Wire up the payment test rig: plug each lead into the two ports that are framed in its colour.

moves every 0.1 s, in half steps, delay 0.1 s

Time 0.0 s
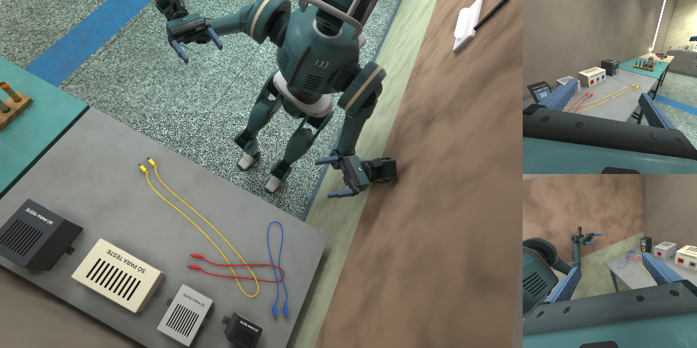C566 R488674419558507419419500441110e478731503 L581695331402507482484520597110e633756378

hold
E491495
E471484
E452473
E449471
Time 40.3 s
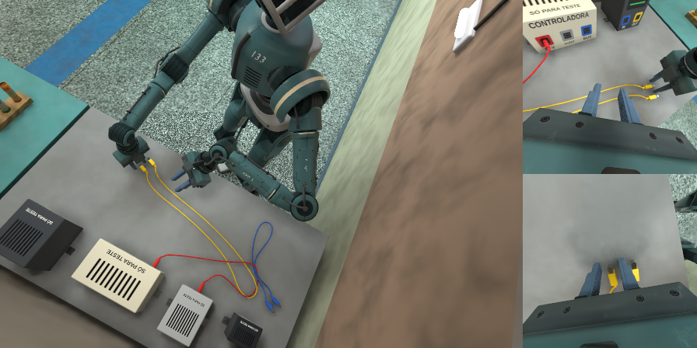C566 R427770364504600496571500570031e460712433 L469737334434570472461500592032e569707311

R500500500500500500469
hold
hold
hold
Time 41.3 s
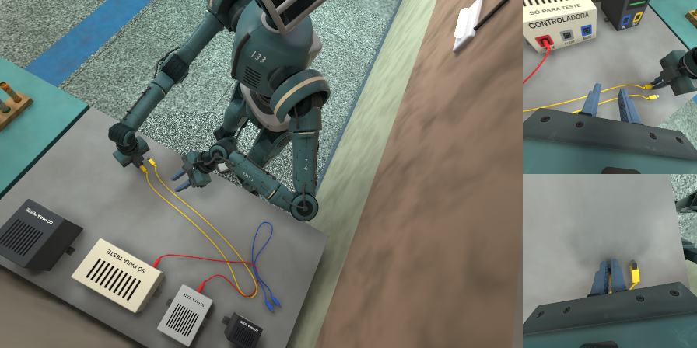C566 R427770364504600496571500570007e460712433 L469737334434570473461500592032e570706311

R502466497492492502500 L485496510525506496500
R505460491484484505500 L481496514536508493500
R510462487472474505500 L476494519544510490500
R517466482460462505500 L476492519547510490500
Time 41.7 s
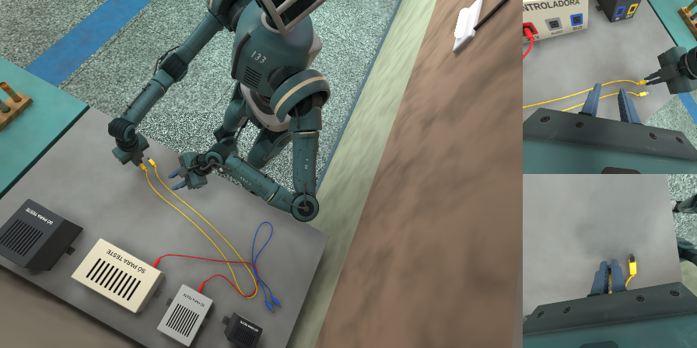C566 R428763363501599488565509576007e459716439 L465737337436577492466481592032e568704310

R521470479454456504500 L475488520550510489500
R522472478452454500500 L476488523551512487500
R523472479450454495500 L477488521549512486500
R525472480449454492500 L476492523548510488500
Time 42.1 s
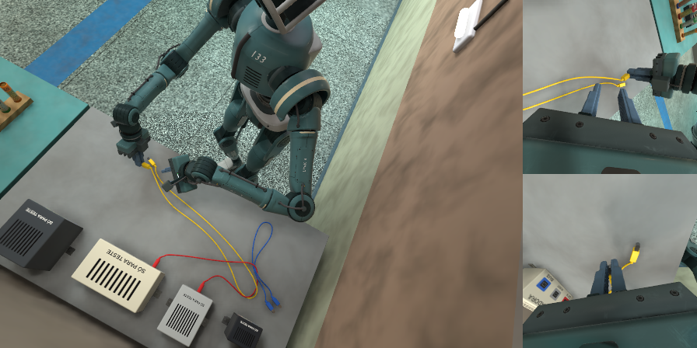C566 R433756358509590457537537585007e458724451 L460734341444579526469452582032e562704310

R526472482453456490500 L474498527543510489500
R524474486460462489500 L473508528534508489500
R518482489473472492500 L472524530520504493500
R511490492483482493500 L472536530509502496500
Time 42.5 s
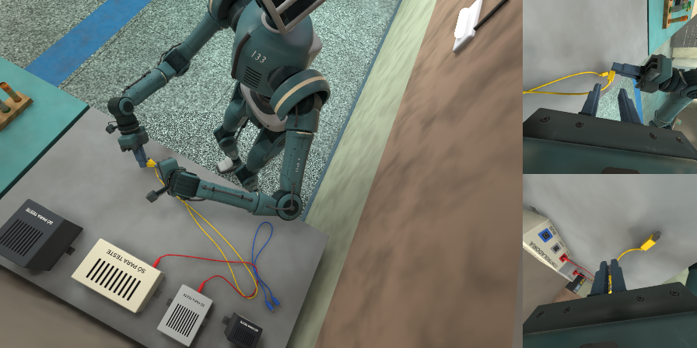C566 R437751355529573438517560578007e459726453 L455734345452573549469434569032e555707312

L479532525
R501498498498498499500 L487518516
L493510508500500500500
hold
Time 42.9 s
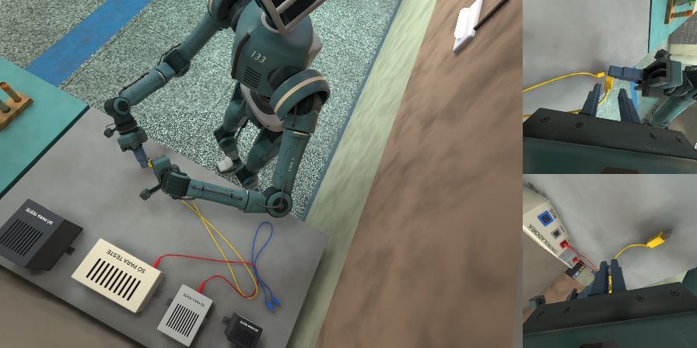C566 R439750354536567435513565574007e459726453 L450740351454572553469432566032e550711315

L499502502
hold
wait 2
L499508506
L497518514
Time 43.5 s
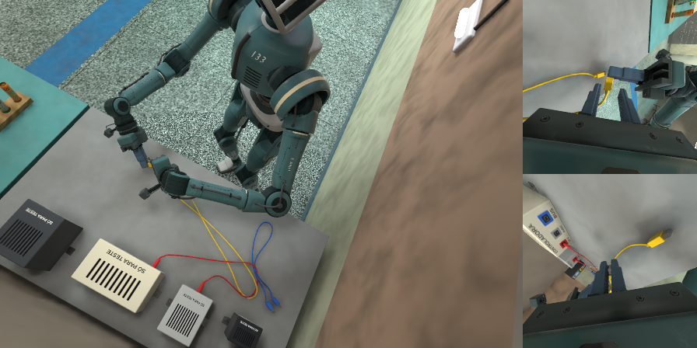C566 R439750354536567435513565575007e459726453 L450741351454572553469432566032e549712315

L491528520
L487530523
L488524518
L492516510
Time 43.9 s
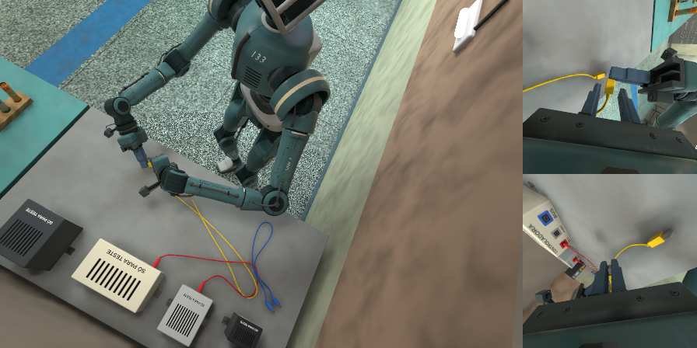C566 R439750354536567435513565575007e459726453 L448746355454571553469431566032e547714317

L495508504
L498504503
hold
hold
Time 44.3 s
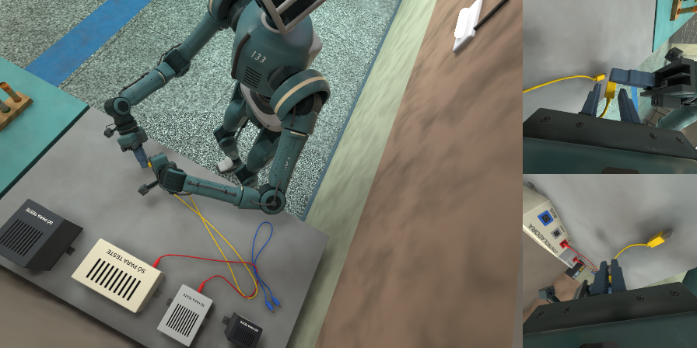C566 R439750354536567435513565575007e459726453 L447748357454572553469432566032e546715318

L500500500500502500469
hold
hold
hold
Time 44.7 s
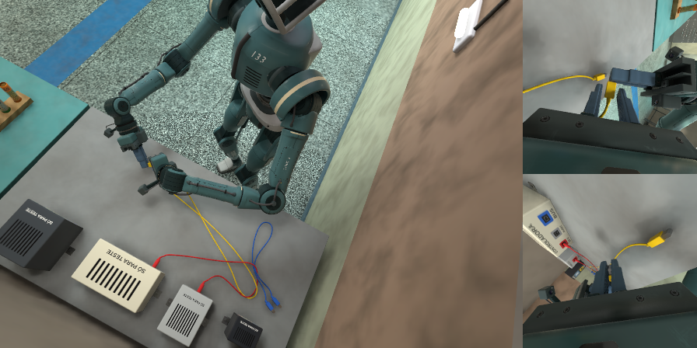C566 R439750354536567435513565575007e459726453 L447748357455572553470432566018e546715318

hold
hold
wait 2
R500500500500500500510
hold
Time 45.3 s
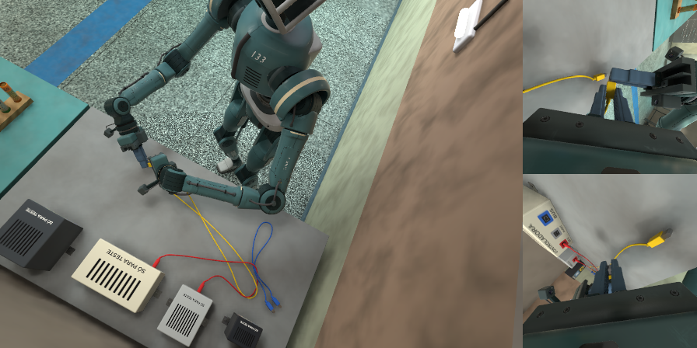C566 R439750354536567435513565575007e459726453 L447748357455572553470432566015e546715318

hold
hold
R497496505500500500514
R492488514
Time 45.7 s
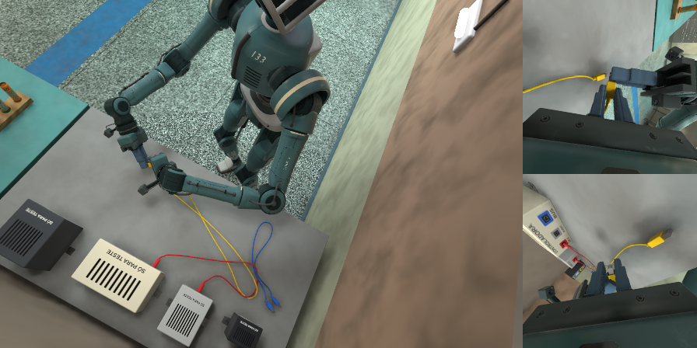C566 R439750354536567435513565575021e459726453 L447748357455572553470432566015e546715318

R487476527 L507500492497498501500
R480464539501498503500 L516502479495494502500
R479462546504498509500 L536502456490490501500
R483470543508496514500 L559504432486486501500
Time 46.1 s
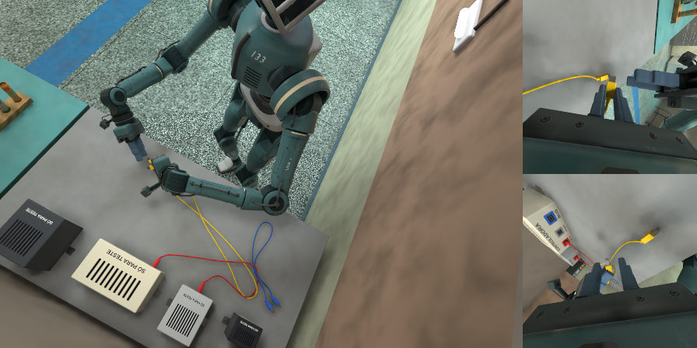C566 R436744361535568436511565575031e457726456 L449748354453573550468433567015e548715317

R489482540512492520500 L578508413481480501500
R494492536511490525500 L587508402477478501500
R497498535513490526500 L591508395475478500500
R496498532513492526500 L591506395475478500500
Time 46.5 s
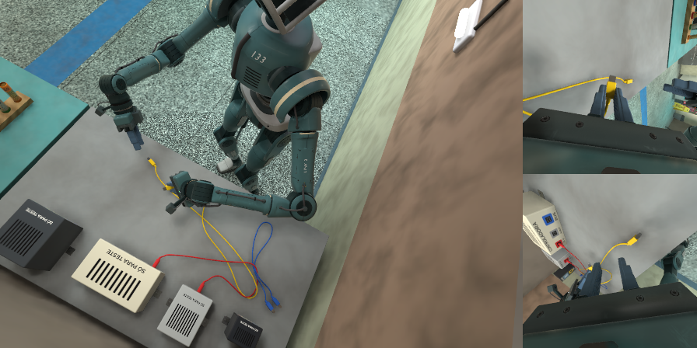C566 R433740370526579444495558581031e452724463 L469750331445579528457445571015e574704311

R496498532512492527500 L591508395476478498500
R496496532512490527500 L592506396477476496500
R496496532512490527500 L593506394477476496500
R496496532511490529500 L592506396478478495500
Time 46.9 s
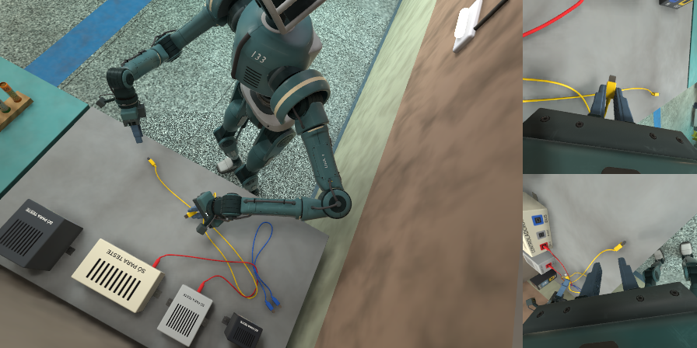C566 R433739376513587452480549585031e450723467 L486751311444583506445457571015e588691309

R496498532511490529500 L593508394476478494500
R494496531509490528500e495498518 L595506395476476494500
R494494531509492528500 L595506395477476492500
R497494530509492528500 L595506395478476490500
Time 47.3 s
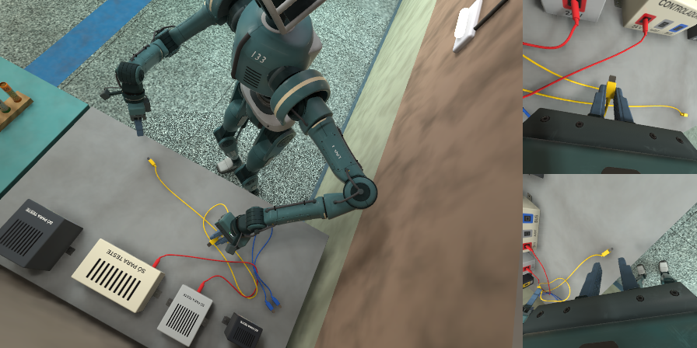C566 R432739383497591460465537586031e448721471 L507753289448584483431472567015e598671311

R496494532509490528500 L598506394478476490500
R495494529507490529500 L597504396479476488500
R494494531507492529500 L594506397479476488500
R494494531508490530500 L591510399480478487500e507502504
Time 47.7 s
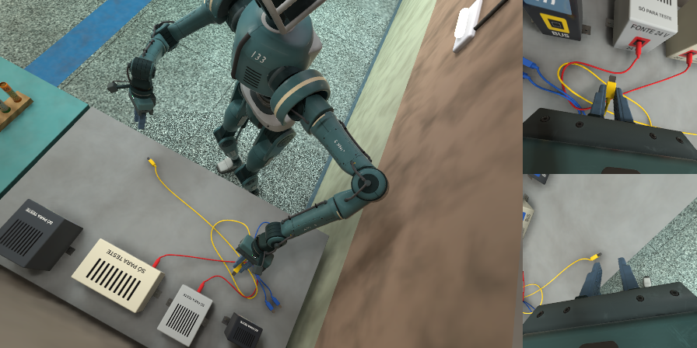C566 R431737390479591464453522585031e447720477 L528754266460583461419488557015e600660313

R495492529507490529500 L574518408484482489500e504524497
R496492528507492529500 L548530422489486491500
R495494525504492525500 L520536440493492496500
R495496520504494521500 L498534458497496498500
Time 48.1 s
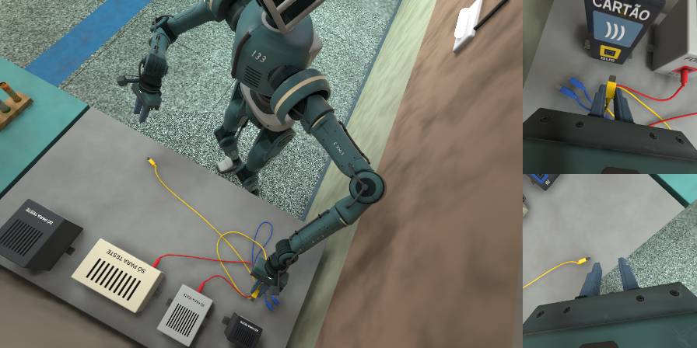C566 R430736397460586467443505582031e445718484 L541760246472580448412499547015e600666312

R497496514504496514500 L488522473
R499496506501498507500 L489508482
L494502490
hold
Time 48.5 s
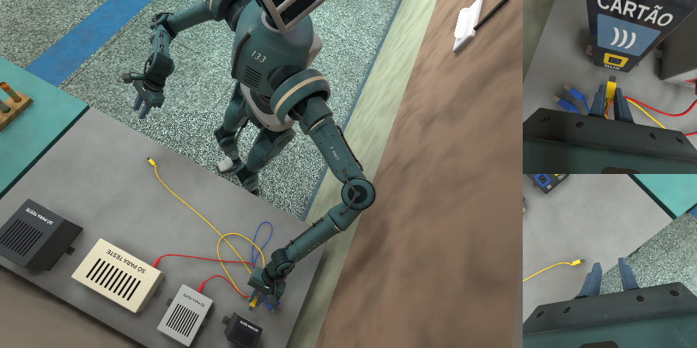C566 R429735399455583467441500581031e445717486 L540763242472580447411500547015e598672311

R500502500
hold
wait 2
L498498495
L498496487501498498500
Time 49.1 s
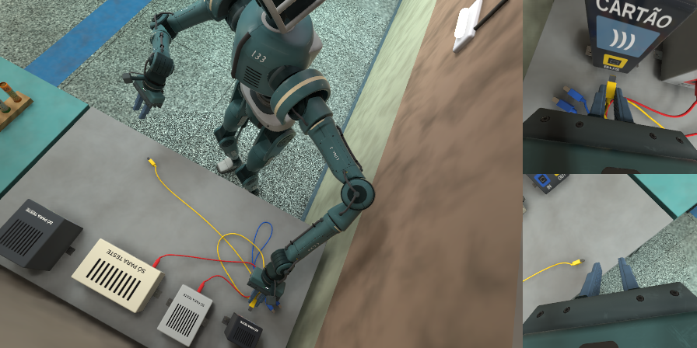C566 R429735399455583467441500581031e445717486 L539763241472580447412500547015e598673311

L493498480
L489500475500500500500
L488500480
L492500486
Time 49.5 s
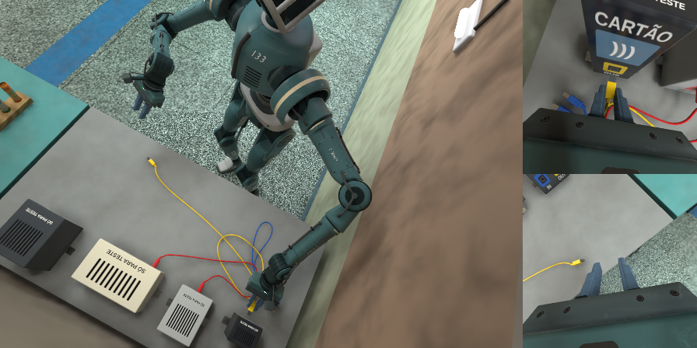C566 R429735399455583467442500581031e445717486 L537762237473580447411500546015e597677310

L494500490
L494500490
L497500494
L499500497
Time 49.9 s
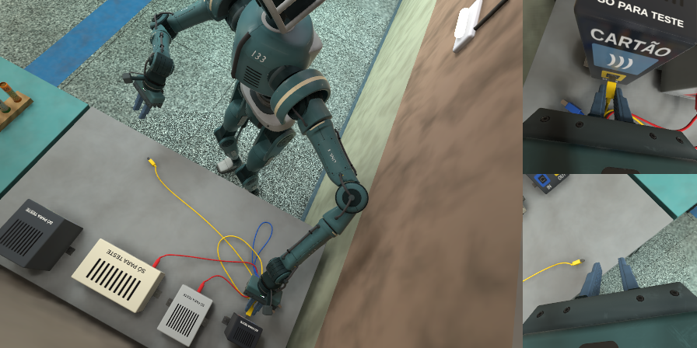C566 R429735399455583467441500581031e445717486 L536762235473580447411500546015e596679310

R500500500 L499500497
hold
L497500496
L494500490
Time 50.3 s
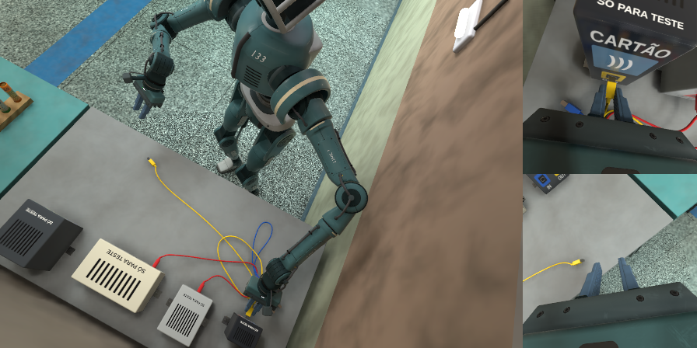C566 R429735399455583467441500581031e445717486 L536762235473581447411500546015e596679310

L490500481497500501500
L489500475
L489500475
L487500474
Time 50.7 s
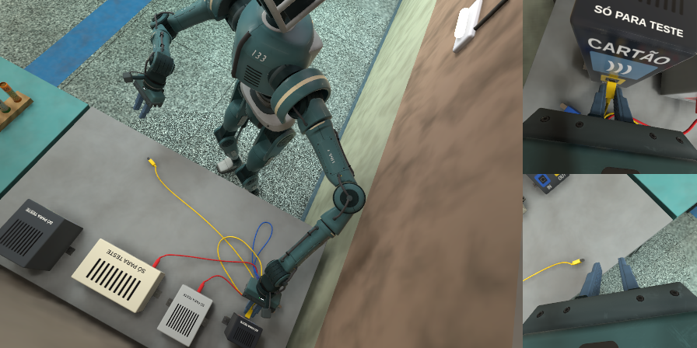C566 R429735399455583467441501581031e445717486 L536762233473581448411501546015e595681310

L492500482
L497500494
L501500503499500502500
L502500505
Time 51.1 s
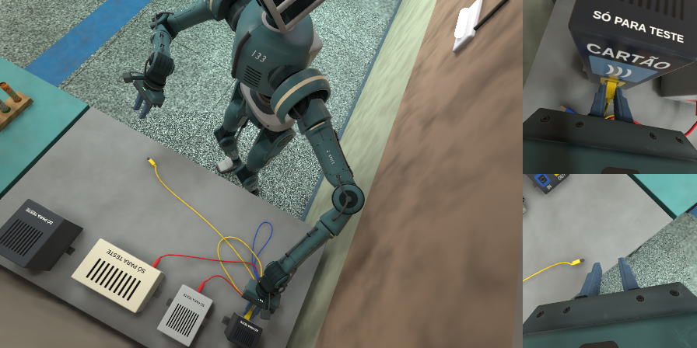C566 R429735399455583467442500581031e445717486 L535762233473581447411500546015e594682310

hold
hold
L500498500500500500500
hold
hold
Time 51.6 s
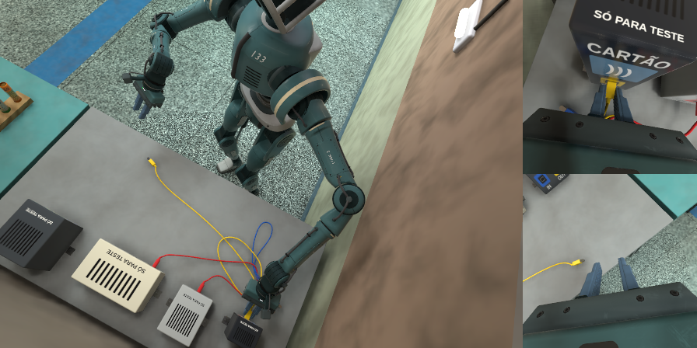C566 R429735399455583467442500581031e445717486 L535762233473580447411500546015e594681310

hold
L502498501500500500510
L502498501500500500508
hold
hold
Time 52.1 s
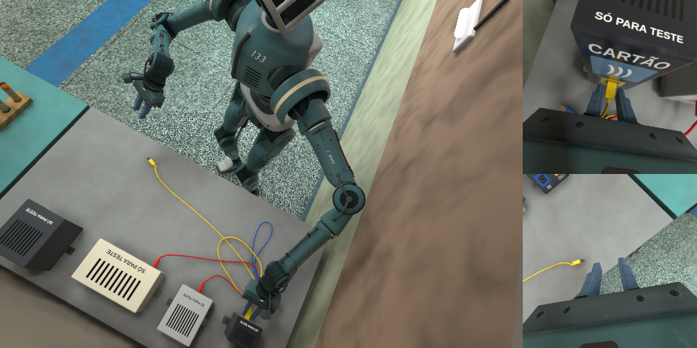C566 R429735399455583467441500581031e445717486 L535762233473580447411500546023e595681310

L499502502500500500508
L502492508
L509480517
L516460529
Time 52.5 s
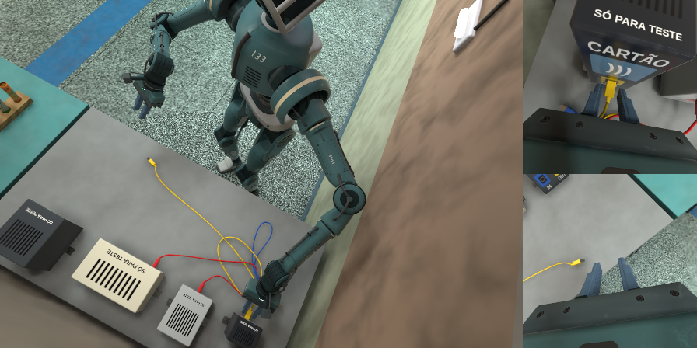C566 R429735399455583467441500581031e445717486 L536761234473580447411500546031e596677310

L518442542
L508438555503496499500
L492448569506492497500
L467468580511484497500
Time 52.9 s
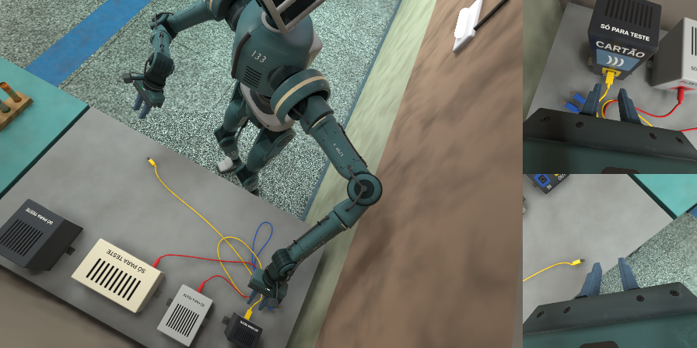C566 R429735399455583467442500581031e445717486 L538749244474581447410500544031e601662313

L443488590515478494500
L426504596519474495500
L419510599519472495500
L417512603521472496500
